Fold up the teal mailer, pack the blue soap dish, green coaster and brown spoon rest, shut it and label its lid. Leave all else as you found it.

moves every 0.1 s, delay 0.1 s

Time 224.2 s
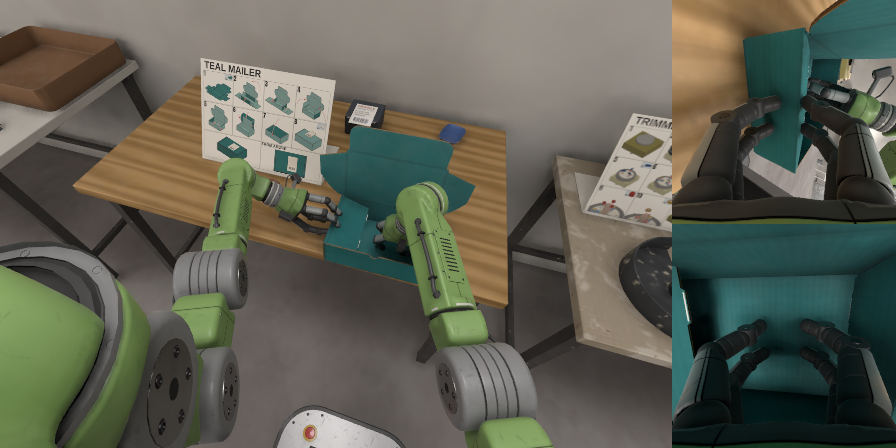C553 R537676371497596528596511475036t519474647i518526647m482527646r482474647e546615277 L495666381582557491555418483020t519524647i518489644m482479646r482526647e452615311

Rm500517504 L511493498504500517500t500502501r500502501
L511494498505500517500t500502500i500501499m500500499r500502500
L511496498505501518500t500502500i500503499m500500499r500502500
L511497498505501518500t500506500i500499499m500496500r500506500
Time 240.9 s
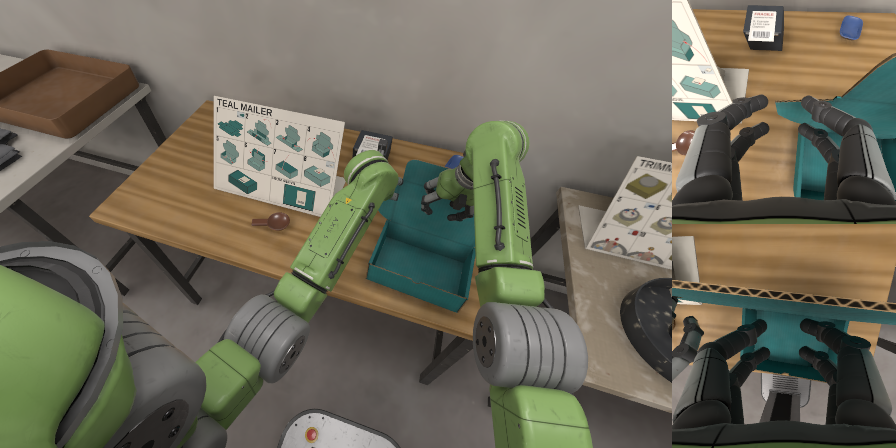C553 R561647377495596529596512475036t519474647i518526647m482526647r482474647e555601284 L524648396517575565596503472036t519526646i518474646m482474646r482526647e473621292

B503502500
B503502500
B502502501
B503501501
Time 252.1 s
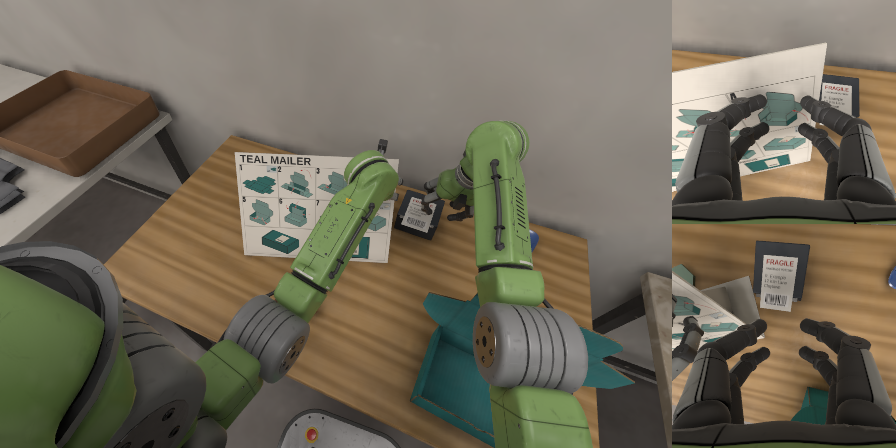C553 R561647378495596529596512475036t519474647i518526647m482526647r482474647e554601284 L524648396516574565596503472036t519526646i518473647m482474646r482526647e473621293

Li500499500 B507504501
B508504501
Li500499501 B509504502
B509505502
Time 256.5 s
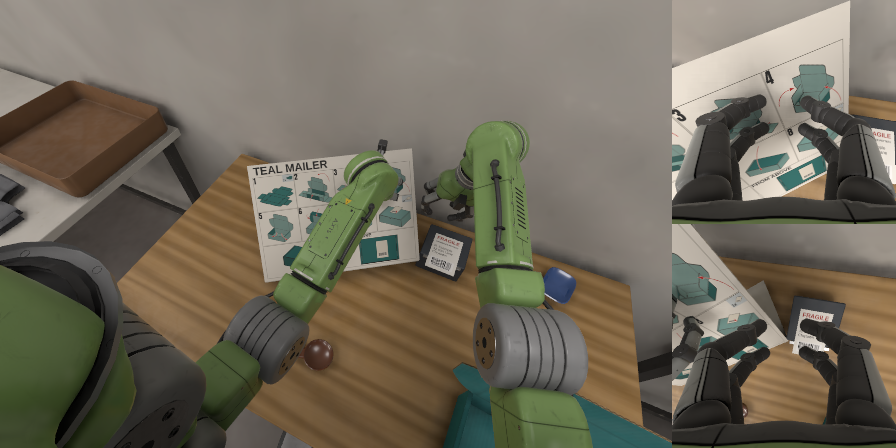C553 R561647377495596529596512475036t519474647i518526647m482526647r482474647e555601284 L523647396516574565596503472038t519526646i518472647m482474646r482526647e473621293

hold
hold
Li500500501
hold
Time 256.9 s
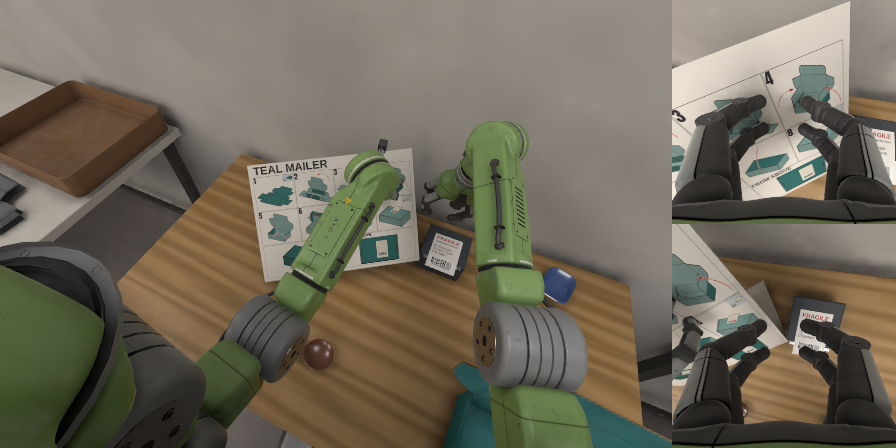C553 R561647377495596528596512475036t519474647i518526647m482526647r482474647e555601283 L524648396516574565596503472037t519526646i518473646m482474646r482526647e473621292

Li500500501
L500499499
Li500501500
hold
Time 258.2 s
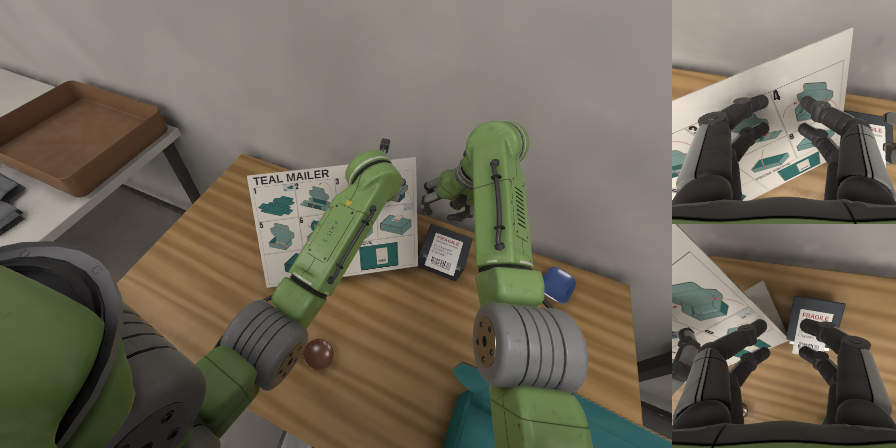C553 R561647377495596529596512475036t519474647i518526647m482526647r482474647e555601284 L524643391517574565596503472035t519526646i518475647m482474646r482526647e472620289

L501487494
L501486494i500498500
L501486494
L501485494
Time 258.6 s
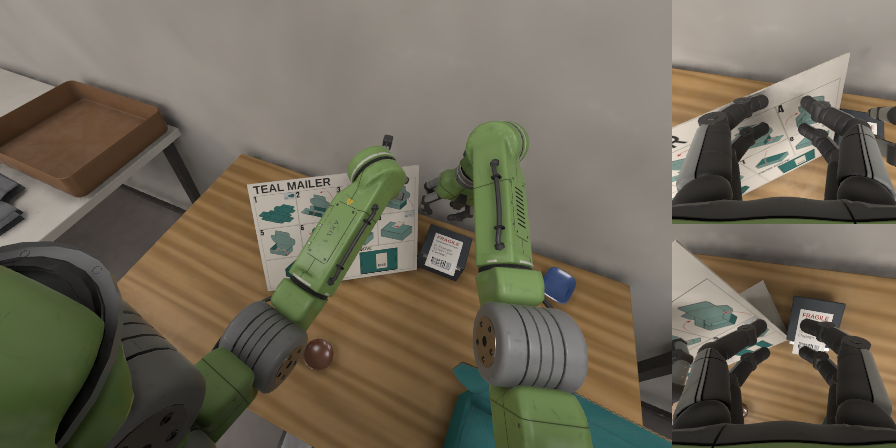C553 R561647377495596529596512475036t519474647i518526647m482526647r482474647e555601284 L525638389517574565596503472036t519526646i518474647m482474646r482526647e473618289

L500484494i500501500
L500476495i500501500
L500469497
L500464499
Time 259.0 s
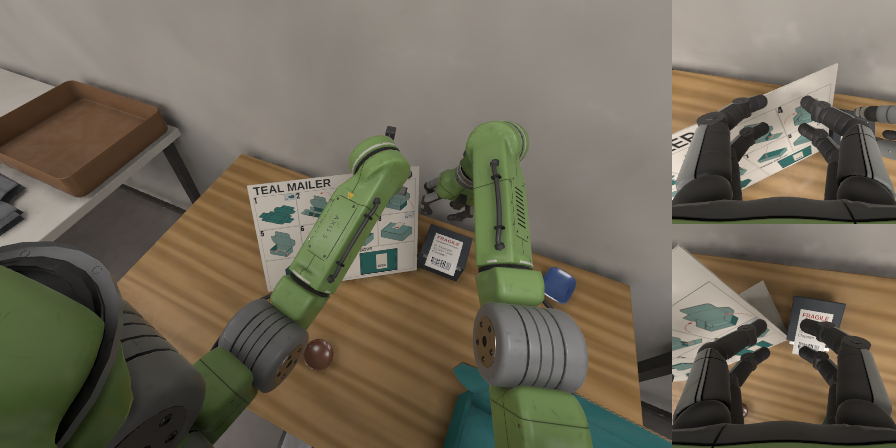C553 R561647377495596529596512475036t519474647i518526647m482526647r482474647e555601284 L525630387517574565596503472036t519526646i518474647m482474646r482526647e474615290

L500466499
L499479499
L500492499
hold
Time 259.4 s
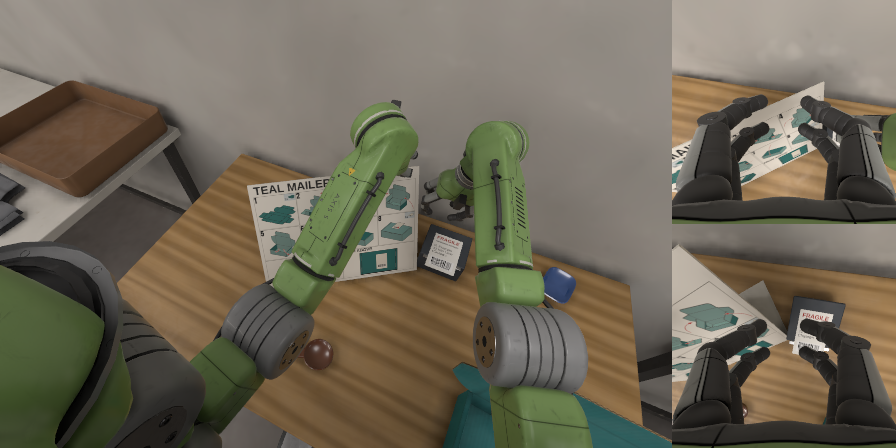C553 R561647377495596529596512475036t519474647i518526647m482526647r482474647e555601284 L525619387517575565596503472036t519526646i518474647m482474646r482526647e475611292

hold
R523501490499503499500t499498499i500502500m500502500r500498500
R547503480499507499500t499492499i500508500m500508500r500492500
R558505475498508499500t500487500i500513500m500513500r500487500
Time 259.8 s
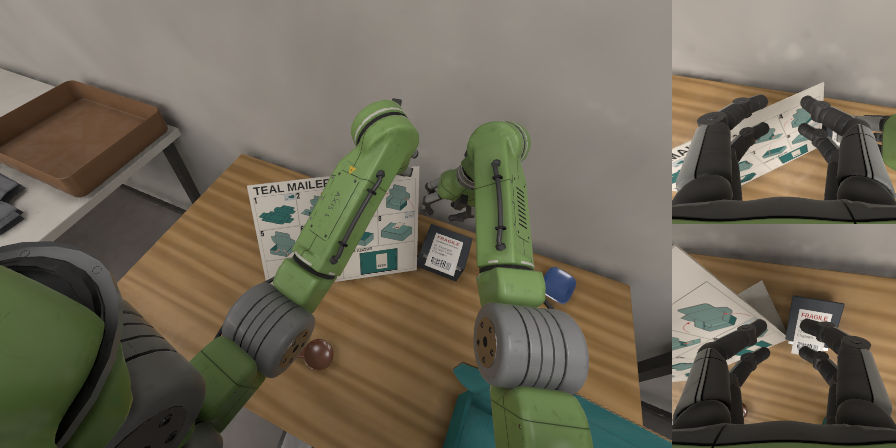C553 R567648375497596528595511472038t518473647i518527647m482527647r482473647e558602281 L525619387517575565596503472036t519526646i518474647m482474646r482526647e476610292

R558505476498508499500t500484500i500517500m500517500r500483500
R558505477498508498500t500483500i500518500m500518500r500482500
R557506477498508498500t500483500i500519500m500518500r500481500
R556509479498508498500t500483500i500518500m500518500r500481500
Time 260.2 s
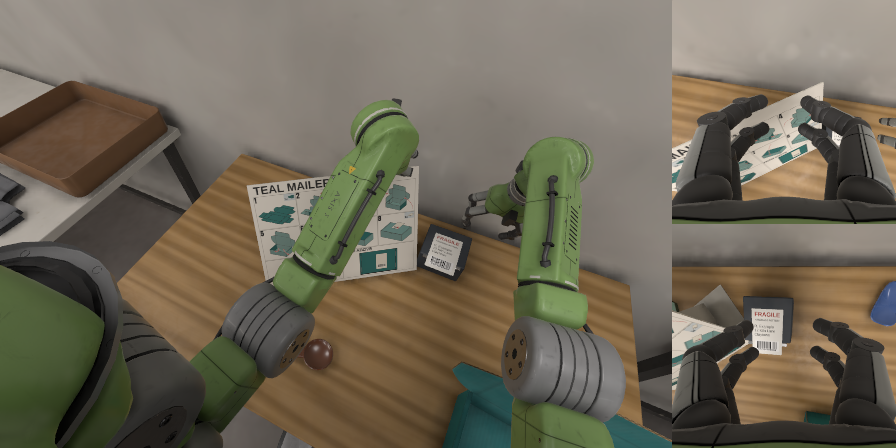C553 R592650365502597526591509461077t518453647i518546647m482546647r482454647e566602277 L525619387517575565596503472036t519526646i518474647m482474646r482526647e475611292

R556511481498508498500t500487500i500514500m500514500r500486500
R557515483498508498500r500492499e523505503 Le501499501
R557519486498508498500
R555523489498508498500 L499500499
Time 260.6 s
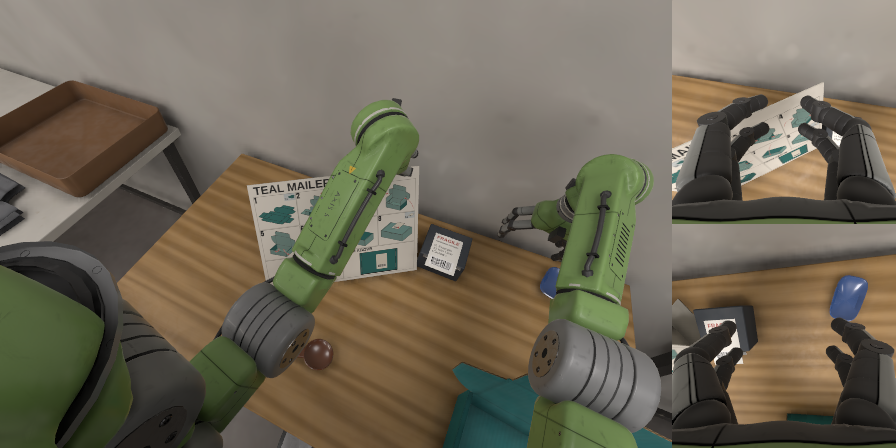C553 R617655358506597522586506450108t518438647i518562647m482562647r482438647e576603278 L525618387517574565596503472036t519526646i518474647m482474646r482526647e475610292

R554524491498508497500
R553528492499508497500
R549531493499508497500
R539539495499508498500
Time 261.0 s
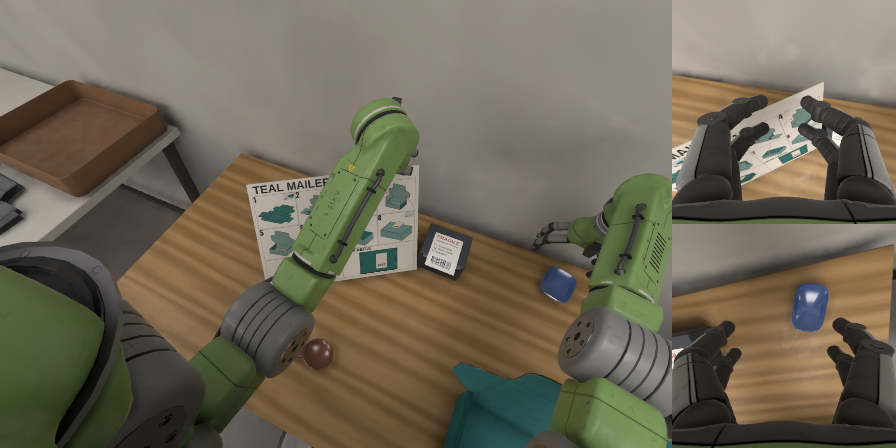C553 R640667354510598518580503440109t518437647i518563647m482562647r482437646e587603282 L525618387517574565596503472036t519526646i518474647m482474646r482526647e475610292

R526543497499508497500
R512529498
R502510499
hold
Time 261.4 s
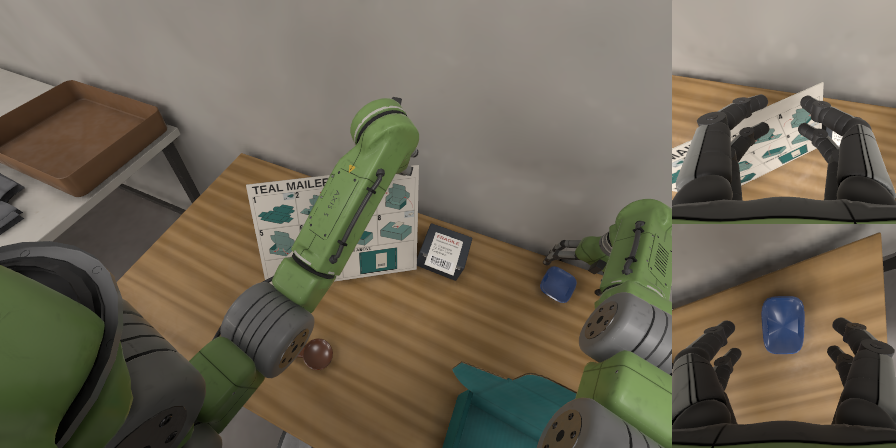C553 R650681353513598515575500434109t518437647i518563647m482562647r482437646e592604285 L525618387516575565596503472036t519526646i518474647m482474646r482526647e474610292

hold
hold
hold
R498499501
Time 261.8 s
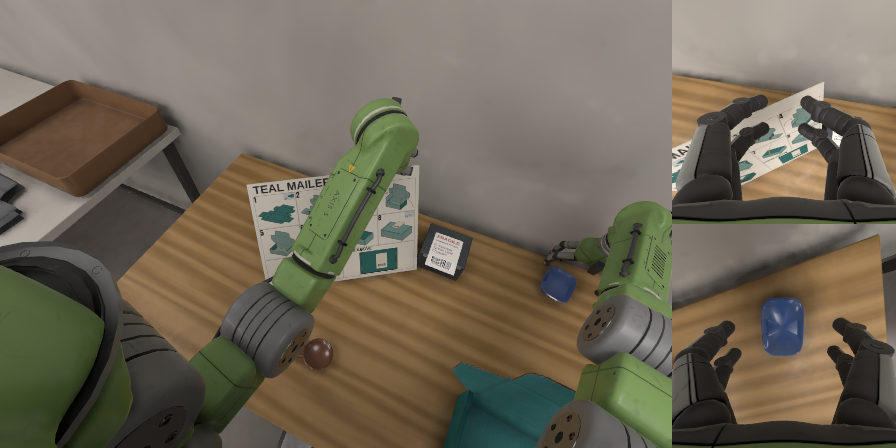C553 R650681353514598516575500434109t518437647i518563647m482562647r482437646e592604285 L525618387516575565596503472036t519526646i518474647m482474646r482526647e475610292

R497499501
hold
hold
hold
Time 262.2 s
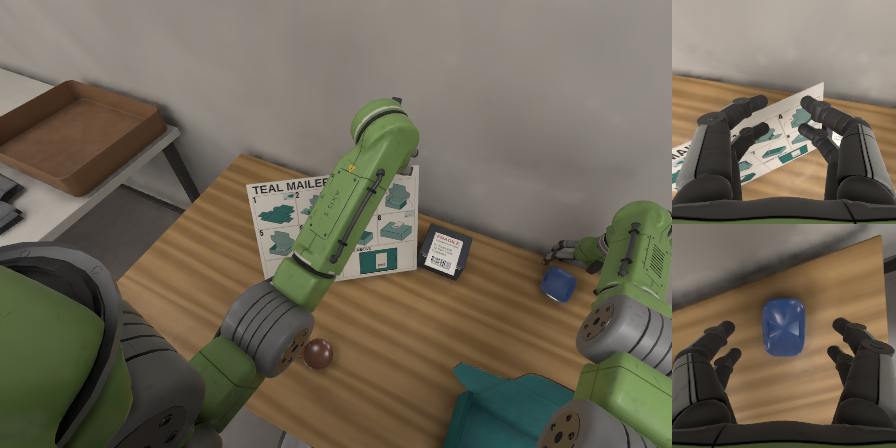C553 R649681353514598516575500434109t518437647i518563647m482562647r482437646e592604285 L525618387516575565596503472036t519526646i518474647m482474646r482526647e475610292

hold
R498512498500501500500t500506500i500496500m500496500r500506500
R497525498
R497531498499501501500
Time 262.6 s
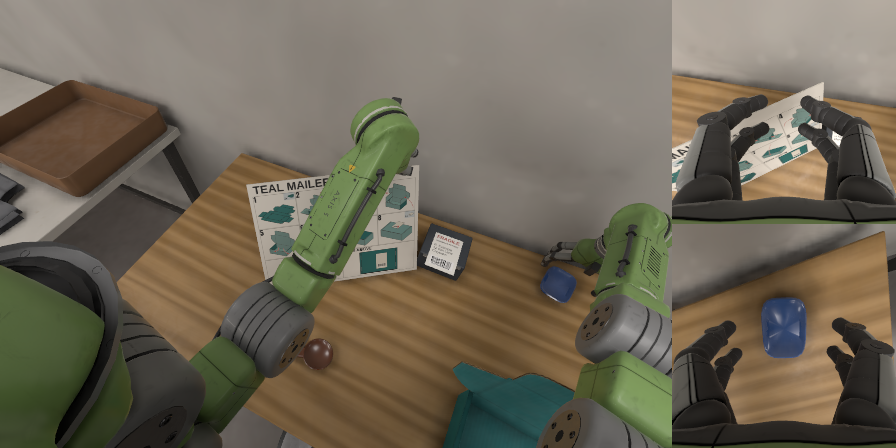C553 R649687353514598515574500433102t518442647i518560647m482560647r482441646e592605286 L525618387516575565596503472036t519526646i518474647m482474646r482526647e475610292

R498529499t500499500r500503501
R499525499500501500500t500504501i500490501m500490501r500511501
R498519498t500501500i500498500m500498500r500501500
R499509499t500505500i500492500m500492500r500508500
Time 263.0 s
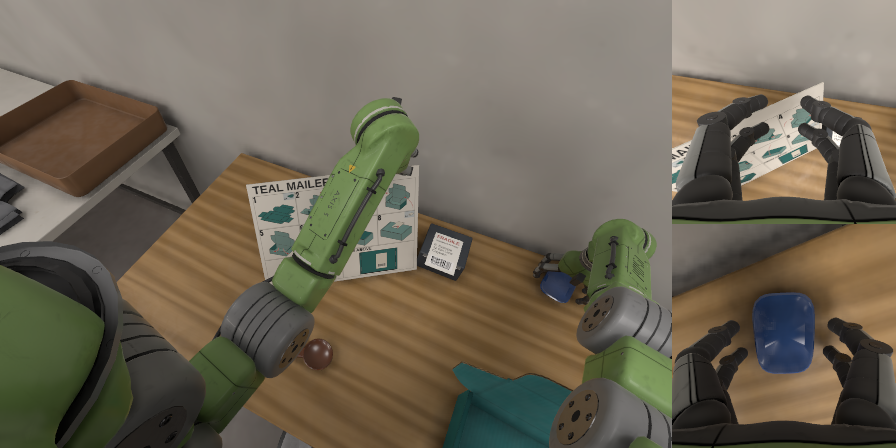C553 R649698353513598514573500432093t518445647i518554648m482554648r482448647e595606289 L525618387516575565596503472036t519526646i518474647m482474646r482526647e475610292

R498502498t500498499i500503499m500503499r500495499e499505499
Rm500503499r500495499
Rt500501500i500499500m500499500r500502500
Rt500508500i500491500m500492500r500510500
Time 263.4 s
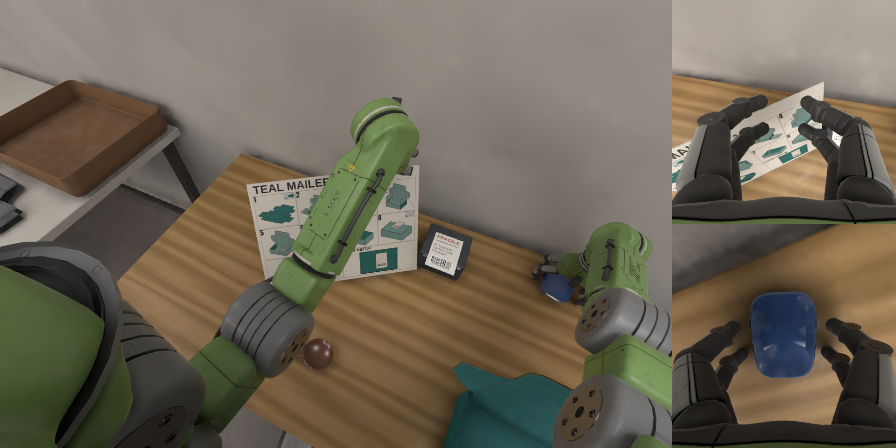C553 R649698353513598514573500432095t518444647i518555647m482555647r482445646e595607289 L525618387516575565596503472036t519526646i518474647m482474646r482526647e475610292

Rt500514500i500489500m500488500r500513500
Rt500512500i500489500m500488500r500512500
Rt500507500i500489500m500488500r500512500
Rt500492500i500489500m500488500r500505500
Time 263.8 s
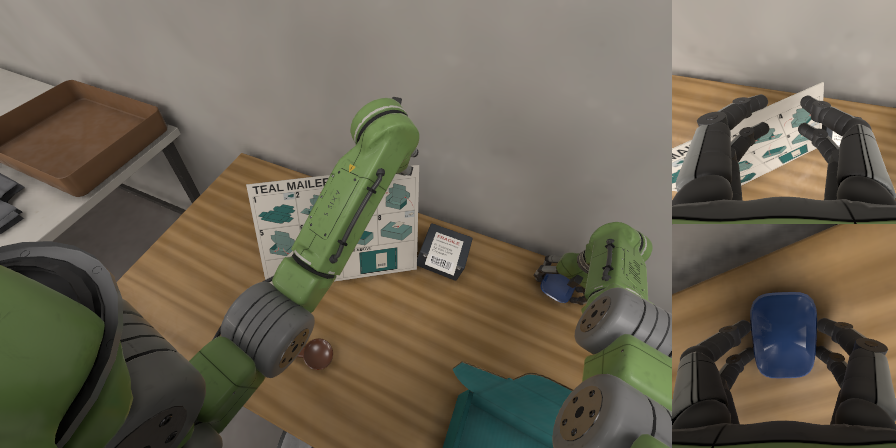C553 R649698353513598514573500432072t518456647i518544647m482544647r482458646e595607289 L525618387516575565596503472036t519526646i518474647m482474646r482526647e475610292

Rt500495500i500496500m500496500r500505500
Rt500504500i500487499m500487499r500515499
Rt500514499i500478496m500478496r500525496
Rt500515499i500476495m500476496r500527495
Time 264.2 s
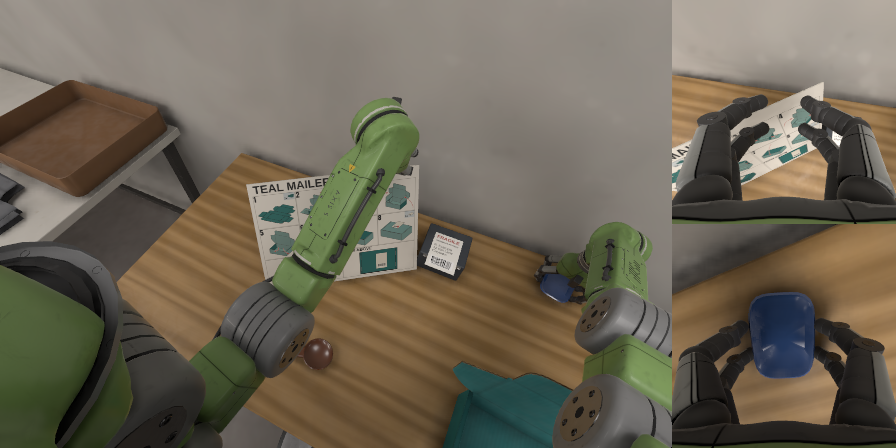C553 R649698353513598514573500432070t518455647i518541647m482541646r482457647e595607289 L525618387516575565596503472036t519526646i518474647m482474646r482526647e475610292

Rt500512499r500527495
Ri500478496
Rr500527495
Ri500480497
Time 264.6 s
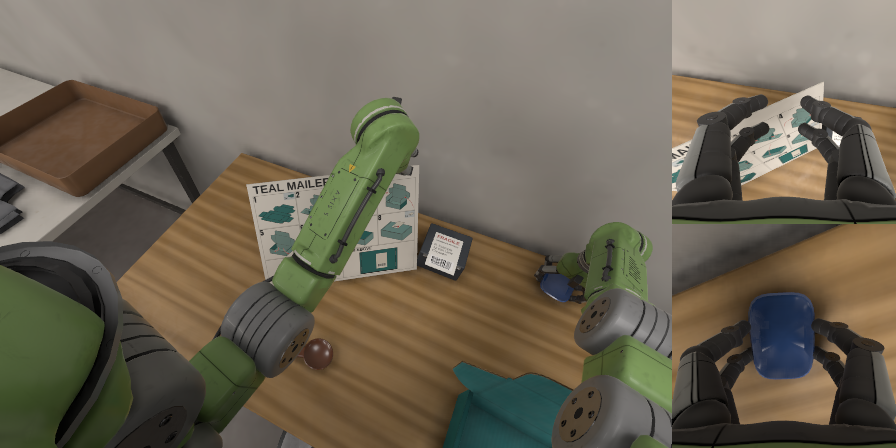C553 R649698353514598515573500432064t518456647i518536645m482540647r482458646e595607289 L525618387516574565596503472036t519526646i518474647m482474646r482526647e475610292

Ri500484498r500527495
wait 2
R498500498e501496501 L499497499e500499501
R498494498e501491501 L499492499e501493501
R498485498e500488500 L500484500e502487502
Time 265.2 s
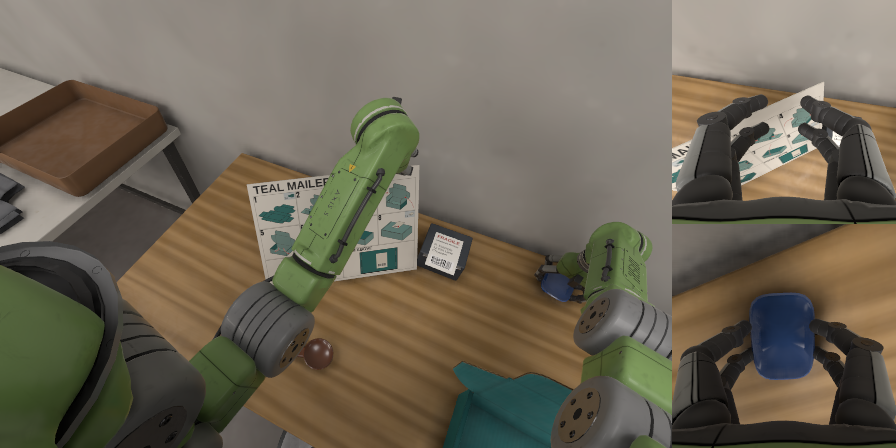C553 R649698353514598515573500432062t518458646i518536645m482540647r482458646e595607289 L525618387516574565596503472036t519526646i518474647m482474646r482526647e475609292

R498480498i500483497r500526495e499485500 L500480500e502483503
R498479498r500526496e500483500 L498480498e501483502
R498479498e500481501 L497481498e501483501
R498480498e501480502 L498483498e501483501
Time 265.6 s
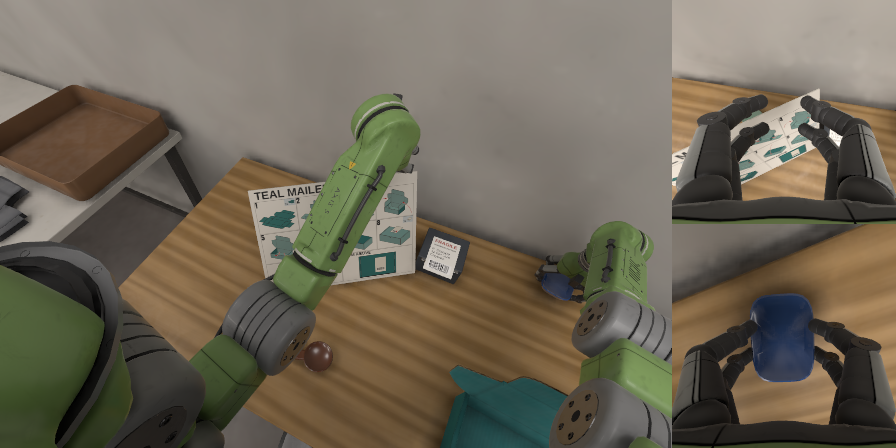C553 R649698353513598514573500432056t518463646i518535646m482539646r482458646e594607288 L525617387516575565596503472036t519526646i518474647m482474646r482526647e475609292

R498480499e501480502 L499483499e501482501
R498482499e501481502 L499484500e501483501
R499481499e500482501 L498483500e501483501
R498481498e500482501 L498483499e501484501
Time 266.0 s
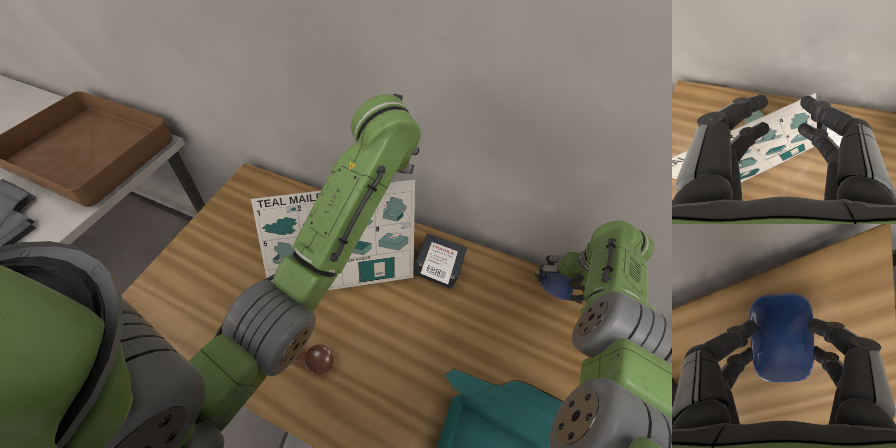C553 R649697353513598514573500432056t518463646i518535646m482538646r482457646e594607288 L525617387516575565596503472036t519526646i518474647m482474646r482526647e475609292

R498480499e500481501 L498482498e501483501
R498483499e501480502 L498484499e500483500
R498489498e502481504 L498491499e499487499
hold
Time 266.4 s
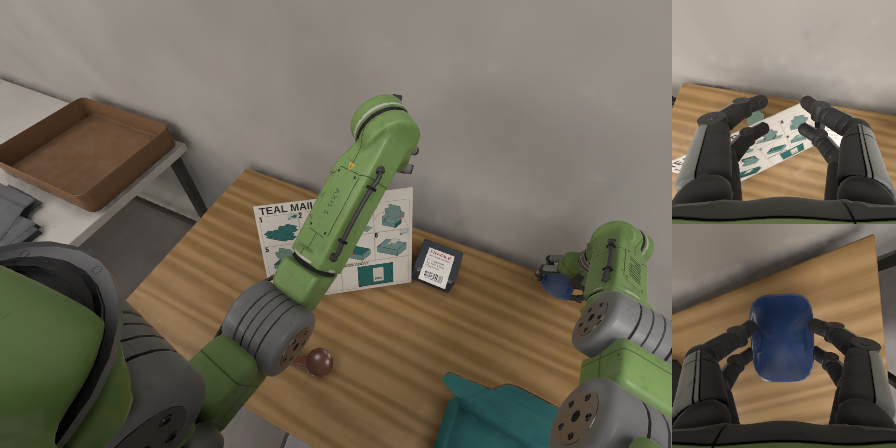C553 R649698353513598515573500432056t518463646i518535646m482538646r482457646e594607288 L525617387516575565596503472036t519526646i518474647m482474646r482526647e475609292

hold
hold
hold
R498498499 L489505503495508503500t500502500i500499500m500499500r500501500
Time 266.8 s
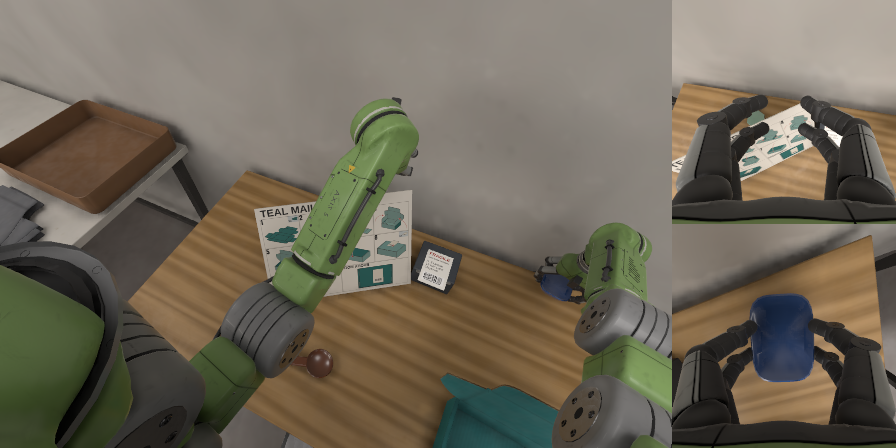C553 R649699353513598514573500432056t518463646i518535646m482538646r482457646e594607288 L525618387516575565596503472036t519526646i518474647m482474646r482526647e475610292

L480511506490516505500t500507500i500493500m500493500r500507500
L476514509488519506500t500510500i500490500m500490500r500510500
L475515509488519506500r500508500
L476515509487519506500
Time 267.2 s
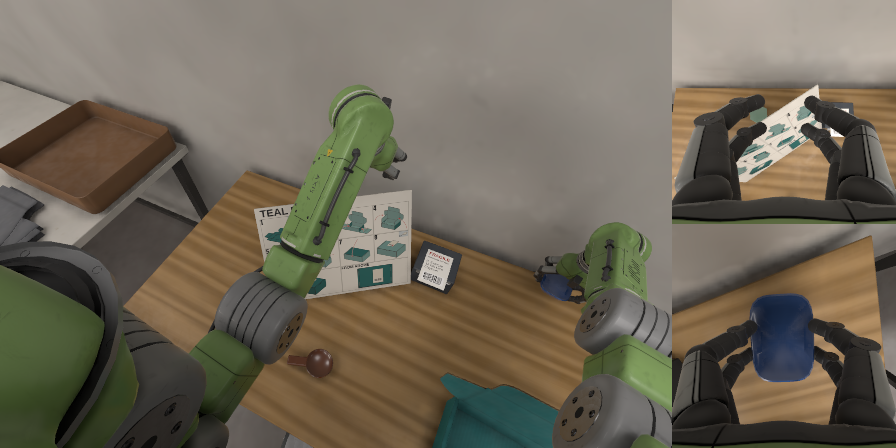C553 R649699353513598514573500432056t518463646i518535646m482538646r482457646e594607289 L518623390523584550587505451050t519533646i518467647m482467646r482533647e471606299

L477515508487519506500
L477515508487519507500
L477515508487520507500
L477515509488519506500
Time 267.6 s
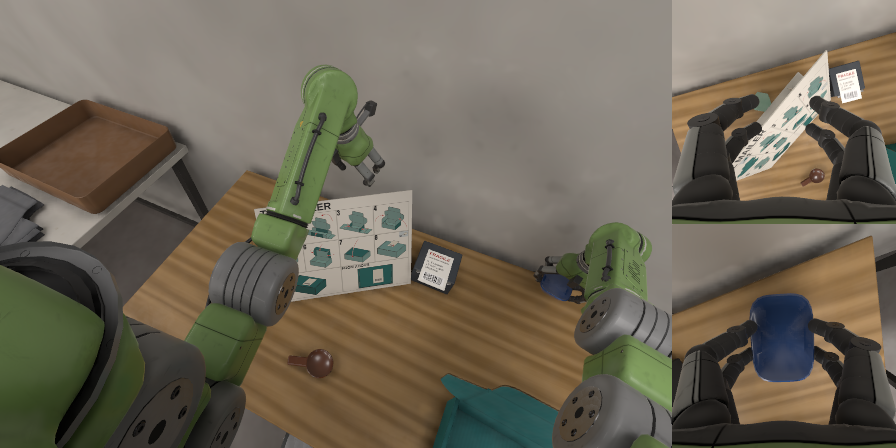C553 R649699353513598514573500432056t518463646i518535646m482538646r482457646e594607288 L508631393525593526570501428055t519536646i518464647m482465646r482535647e469599310

L477516509488519506500
L479518508488519506500
L482519507488519506500
L487522505488519507500
